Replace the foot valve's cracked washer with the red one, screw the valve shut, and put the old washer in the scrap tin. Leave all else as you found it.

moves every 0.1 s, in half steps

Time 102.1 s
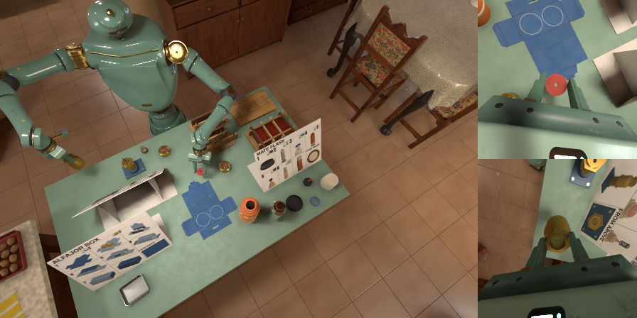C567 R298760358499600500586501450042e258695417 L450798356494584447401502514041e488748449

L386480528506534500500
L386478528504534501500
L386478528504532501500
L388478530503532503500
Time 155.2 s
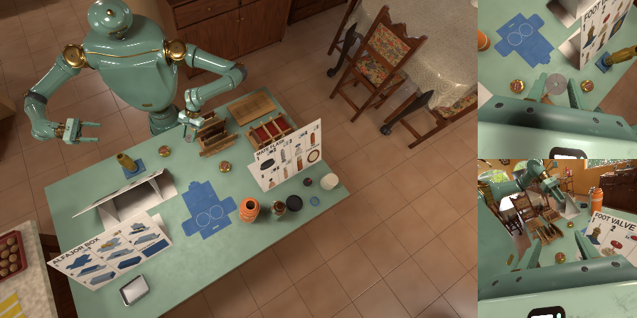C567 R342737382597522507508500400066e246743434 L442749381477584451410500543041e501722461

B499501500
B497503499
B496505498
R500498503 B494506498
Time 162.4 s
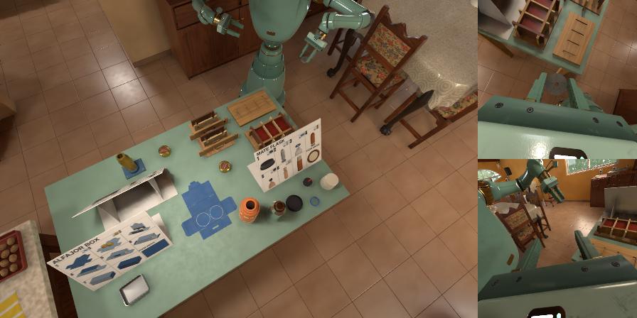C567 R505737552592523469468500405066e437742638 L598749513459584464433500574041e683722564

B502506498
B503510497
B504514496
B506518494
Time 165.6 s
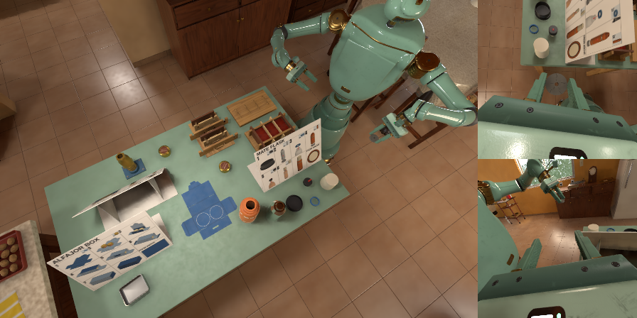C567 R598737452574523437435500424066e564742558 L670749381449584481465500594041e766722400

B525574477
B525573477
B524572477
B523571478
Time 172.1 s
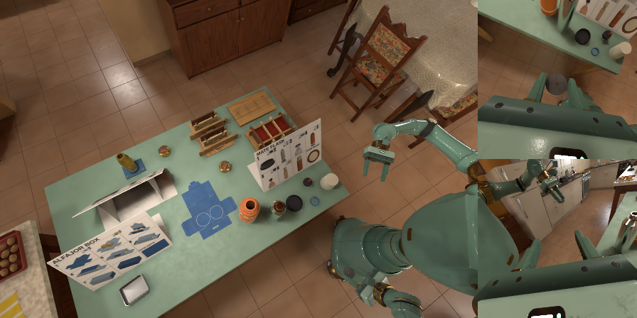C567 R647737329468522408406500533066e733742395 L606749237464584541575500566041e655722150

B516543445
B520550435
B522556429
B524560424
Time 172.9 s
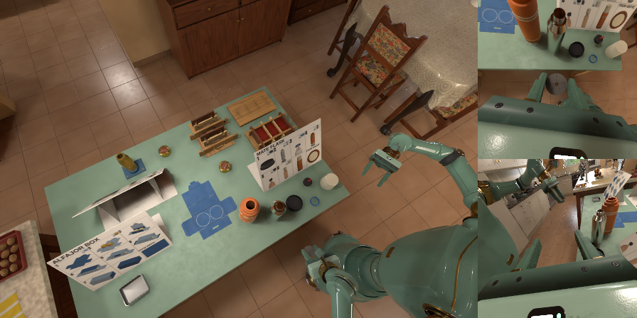C567 R643737327434523428426500568066e749742354 L569749259484584552595500531041e581722161

B520550436
B517543445
B513535456
B509525468
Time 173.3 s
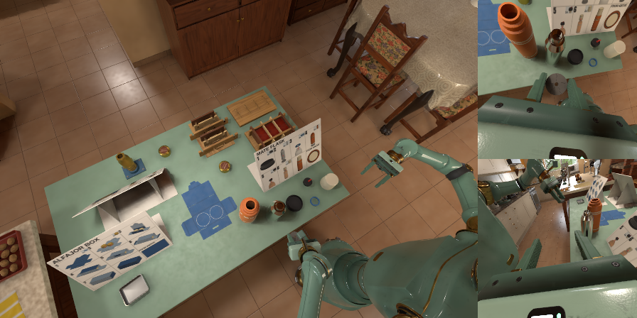C567 R642737328423523440438500579066e750742337 L558750272492584554599500515041e553722173

B505514482
B502506494
B502506500
B503511502
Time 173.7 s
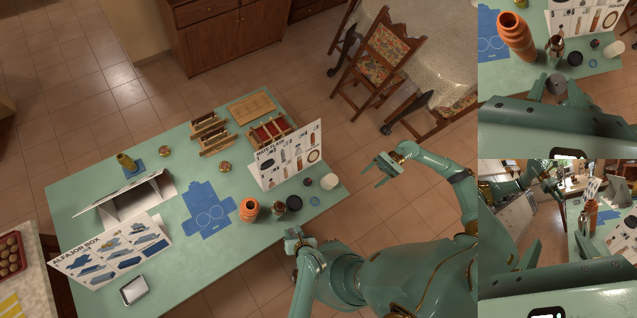C567 R641737328421522443441500581066e750742333 L556749275494584554599500511041e547722176

B505518503
B508525503
B510531503
B512537503
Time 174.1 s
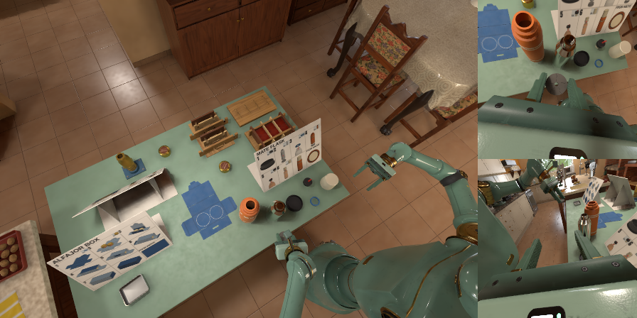C567 R630737324422522442440500580066e739742330 L545749270493584554599500512041e537722172

B513543504
B515549504
B516554505
B518559505
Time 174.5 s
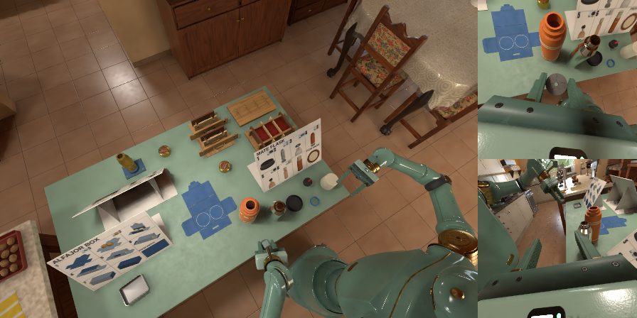C567 R613737318422522441440500580066e718742324 L528749263493584554599500513041e518722163

B519562505
B520565506
B521568506
B522570506
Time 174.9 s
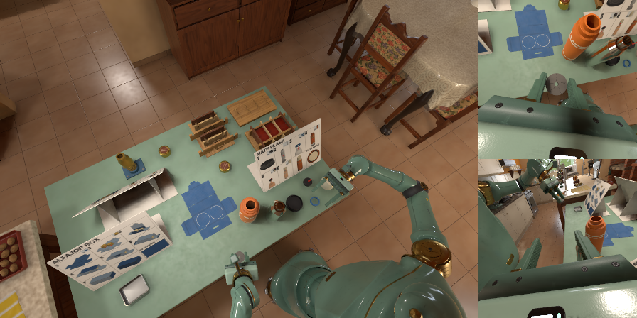C567 R581737306423522440438500579066e689742316 L497749250492584554599500515041e493722151

B522571506
B522572507
B522573507
B522572506
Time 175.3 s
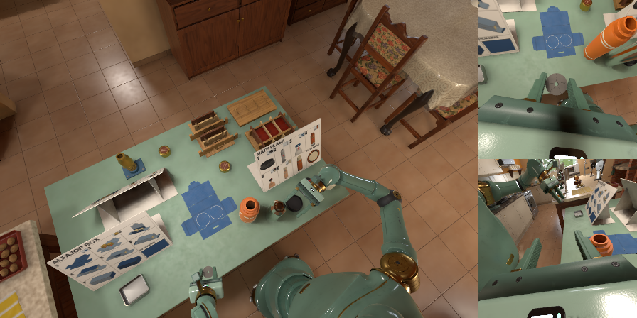C567 R550737294425523438437500577066e658742306 L467749236491584554599500517041e464722137

B522571506
B521569506
B520566506
B519563505
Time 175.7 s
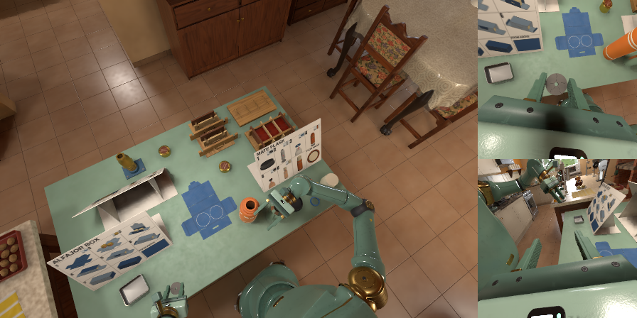C567 R520737282426523437435500576066e628742295 L438750222490584554598500519041e437722124

B518559505
B517554505
B516549505
B514545504
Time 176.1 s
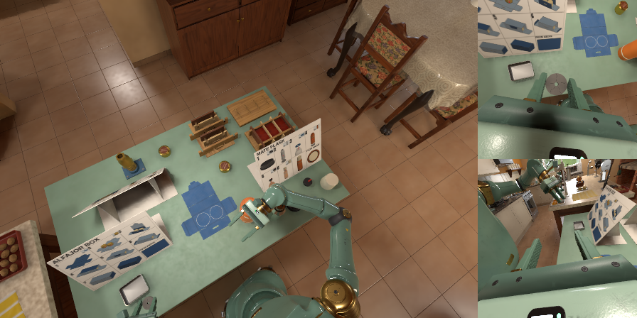C567 R496737271427523436434500575066e604742287 L415750211489584553598500520041e416722112

B512540503
B510534503
B508527503
B507520502
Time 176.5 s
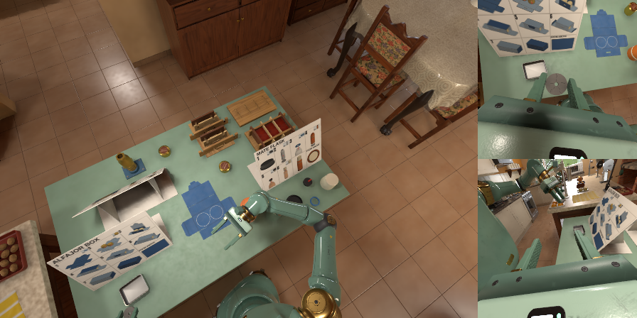C567 R481737264427523435433500575066e589742281 L401750203489584553598500521041e402722105

B505513501
B502506500
hold
hold
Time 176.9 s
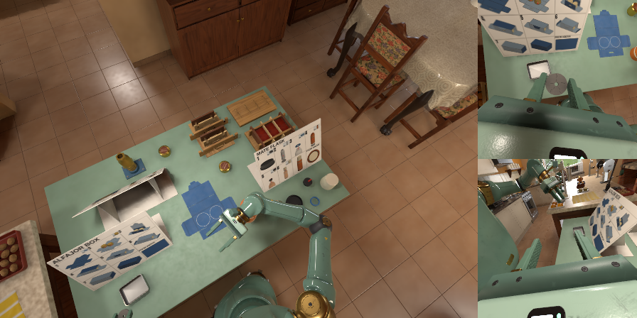C567 R477737263427523435433500575066e585742280 L397750202489584553598500521041e399722103

hold
hold
hold
hold
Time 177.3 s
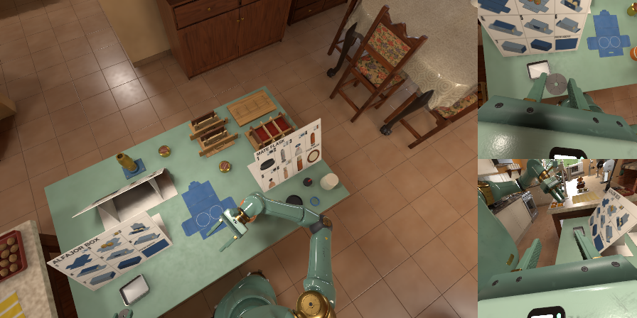C567 R478737263427523435433500575066e585742280 L397750202489584553598500521041e399722103

L494522497500496500500
L486550495500492500500
L478578491500486500500
L474594490500484500500
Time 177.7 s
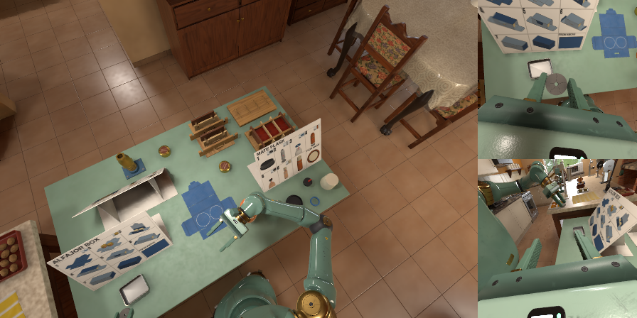C567 R478737263427523435433500575066e585742280 L395756202487584553597500525041e400724102

L470604488500482500500
L470606488500480500500
L470608488500480500500
L473604488500482500500
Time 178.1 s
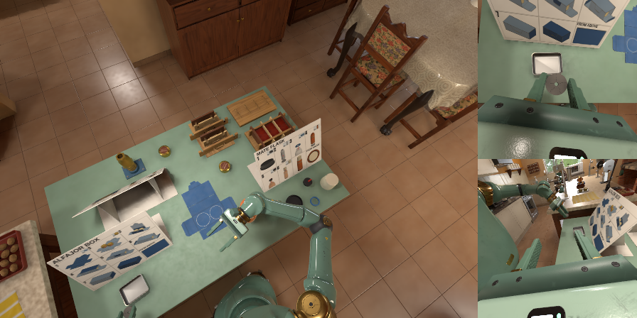C567 R478737263427523435433500575066e585742280 L389778200480584550593500538041e402730100

L476586491501484501500
L481564494501488501500
L488536495
L497514497500498500500
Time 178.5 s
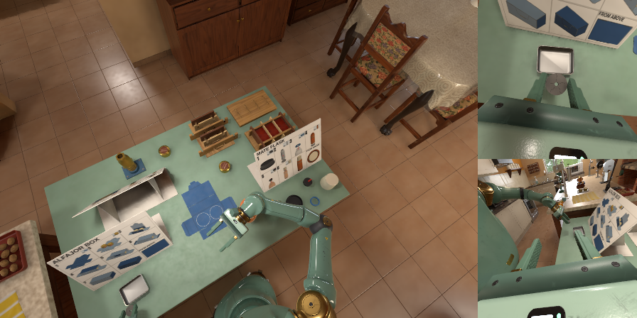C567 R478737263427523435433500575066e585742280 L384795198475584548589500546041e403736101

hold
L500500500
hold
hold
L493512513
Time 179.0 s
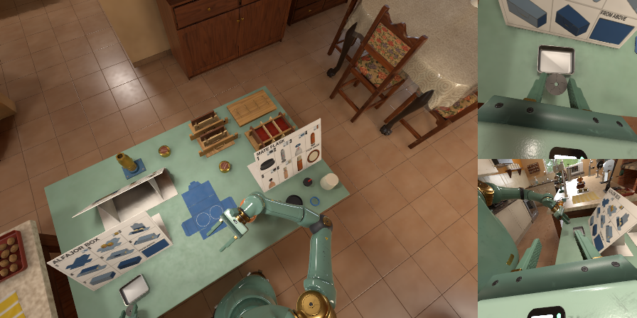C567 R478737263427523435433500575066e585742280 L383796198475584548588500547041e403736101

L483526530
L472542548
L467552559e495540564
L468560558
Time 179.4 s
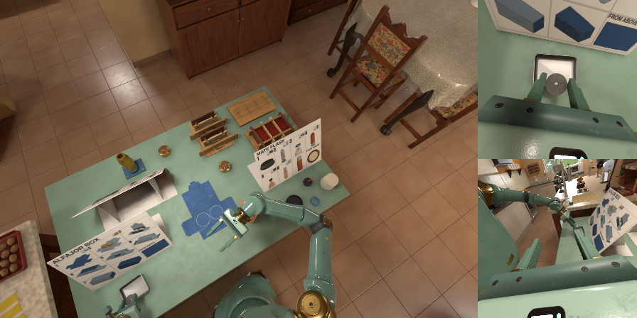C567 R478737263427523435433500575066e585742280 L378804207475584548589499547041e402743111

L472560551
L483562530
L493562513501498501500
L499554501
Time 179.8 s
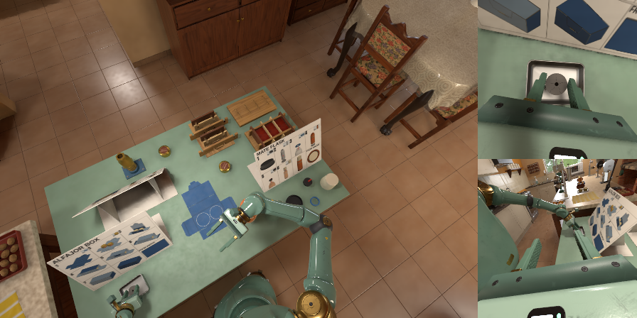C567 R478737263427523435433500575066e585742280 L374819214475584548588499547041e404751120

L500542500
L501528499
L501518499
L501508499
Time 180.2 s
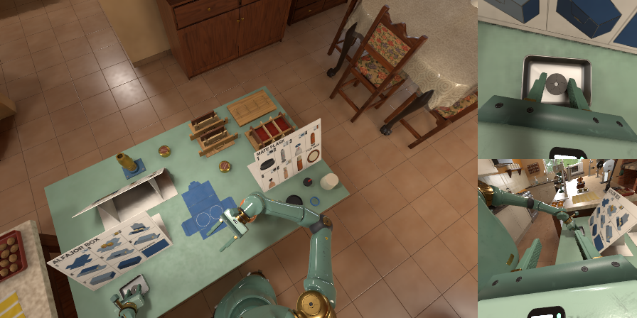C567 R478737263427523435433500575066e585742280 L374824214474584548588500547041e405754122

hold
hold
L500504497500500500514
L500504497500500500505
L500498500
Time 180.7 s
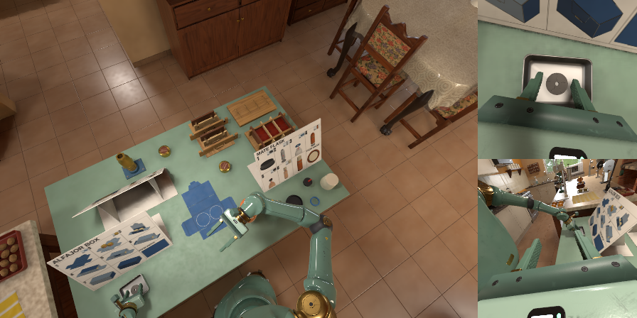C567 R478737263427523435433500575066e585742280 L374824214474584548588500547055e406754122

L500480500
L500456500500500500524
L501428496
L502412491
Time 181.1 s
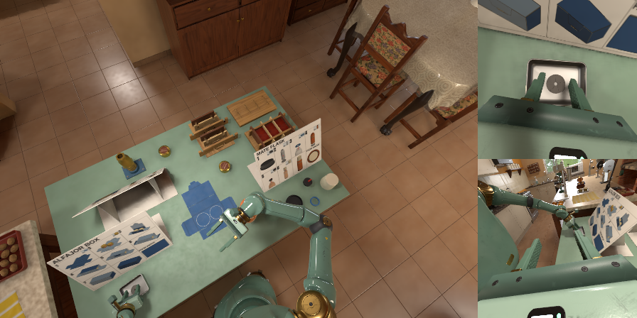C567 R478737263427523435433500575066e585742280 L374816214474584548588500547046e404751120

L511406480
L516406468
L520410461
L520418461
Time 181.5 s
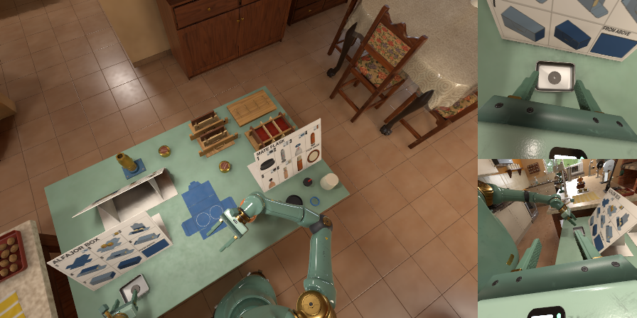C567 R478737263427522435433500575066e585742280 L377797208474583548588500547070e401741111

L517436470
L512454478
L505476488
hold
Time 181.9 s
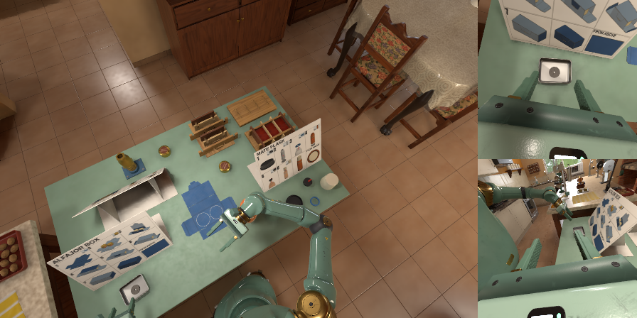C567 R478737263427523435433500575066e585742280 L380787203474583548588500547070e401735105

hold
hold
hold
hold
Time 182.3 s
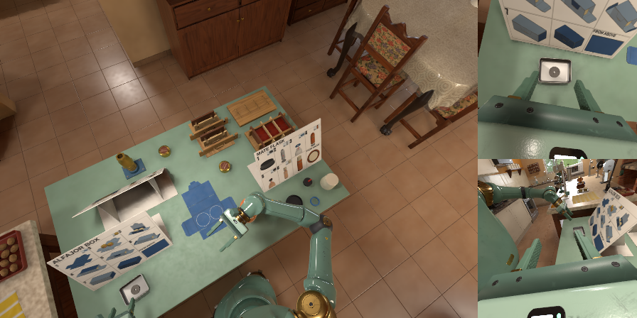C567 R478737263427523435433500575066e585742280 L380787203474584548588500547070e401735105

hold
hold
hold
hold
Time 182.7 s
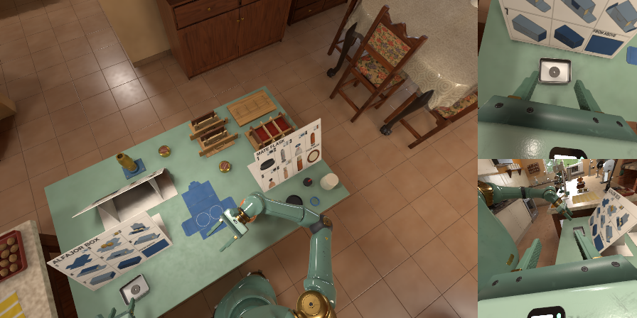C567 R478737263427523435433500575066e585742280 L380787203474584548588500547070e401735105

done
